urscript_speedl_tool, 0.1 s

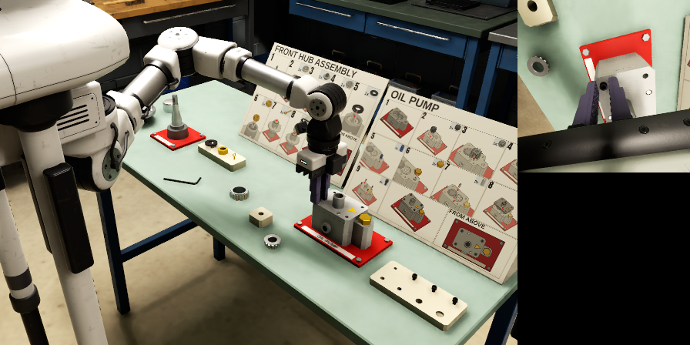R 139 623 950, 0 100 -1, 75 0 67, 15. Base. Camera 717, 0 51 86, 100 -1 0

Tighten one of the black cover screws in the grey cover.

speedl(in_tool([0.000, 0.000, 0.000, 0.00, 0.00, 0.00]), a=5)
rq_move(254)
set_base([0.000, 0.000, 0.00])
